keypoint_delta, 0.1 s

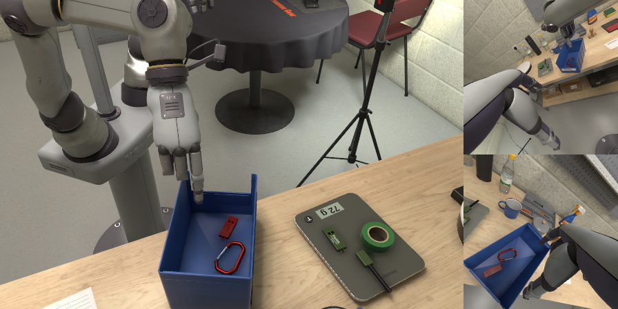R -83 454 478, -4 100 8, 17 8 -98, 62, tips 17 -6 137, 28 108 138, 5 36 98, -11 30 88. L -123 324 908, 0 100 0, -68 0 74, 106, tips 17 12 136, 28 -115 137, 5 -116 138, -18 -116 134. Camera 1568, -1 66 75, 100 2 0

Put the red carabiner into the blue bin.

R495497505498498509502500490t500493499i501506499m500500500r500500500 L500500500500500500500500500
